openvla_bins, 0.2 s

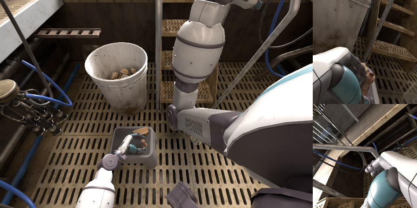R 277 -393 461, 11 -58 80, 97 25 5, 119, tips 21 -14 152, 30 130 154, 6 130 155. L -90 257 845, 75 25 61, 19 81 -56, 53, tips 22 -21 153, 30 -95 154, 6 -95 154. Camera 1111, 0 -57 -82

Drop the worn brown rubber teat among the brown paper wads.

128 128 128 128 128 128 255 128 128 128 128 128 128 128 128 128 128 128 128 128 128 128 99 128 125 128 128 131 128 128 132 128
